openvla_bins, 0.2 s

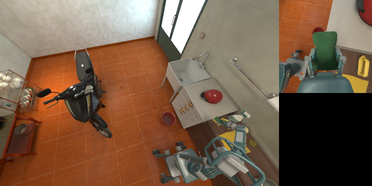R 939 334 1162, -33 -12 94, 86 -45 24, 46. Base. Camera 1493, 0 -47 -88

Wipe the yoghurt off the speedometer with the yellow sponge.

98 119 108 128 128 128 163 128 128 128
